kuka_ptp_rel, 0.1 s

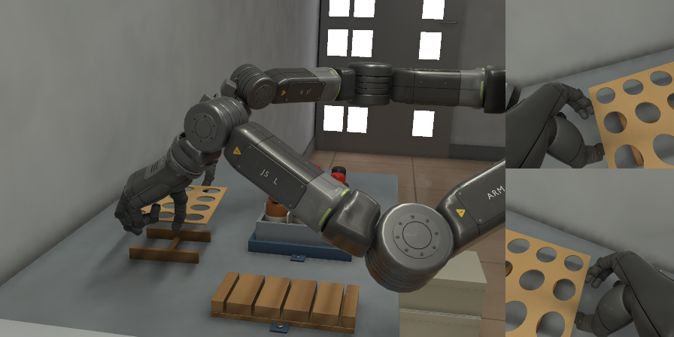R joints 99 6 -86 55 -112 57 -116, 700 63 888, -2 35 -93, 100 -3 -3, 44, tips 14 17 124, 23 76 125, 6 76 125, -10 41 66, -21 39 60. L joints 69 35 -29 74 50 -78 33, 685 283 887, 4 -36 -93, -98 -19 3, 44, tips 14 -17 124, 23 -76 125, 7 -77 126, -10 -41 66, -21 -39 59. Torso joints 185. Base. Camera 343 1204 1243, 20 -95 -26, -98 -21 2

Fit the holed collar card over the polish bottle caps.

R: PTP_REL {A1 1.13, A2 3.72, A3 0.13, A4 6.93, A5 -0.32, A6 2.05, A7 3.12}
R: GRIP(44.5)
R: SET_thumb({thumb_x 1.5, thumb_y 0.1, thumb_z -0.1})
L: PTP_REL {A1 -0.60, A2 0.82, A3 0.52, A4 4.90, A5 0.47, A6 -2.71, A7 2.67}
L: GRIP(44.5)
